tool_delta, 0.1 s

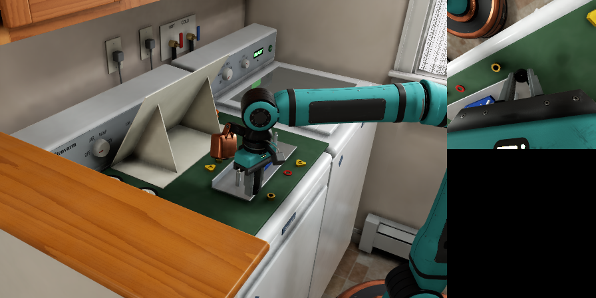R 98 676 955, 0 100 -1, -69 0 -72, 26. Camera 743, 2 51 86, 100 -3 0

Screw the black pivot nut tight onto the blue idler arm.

R469454494501499474474
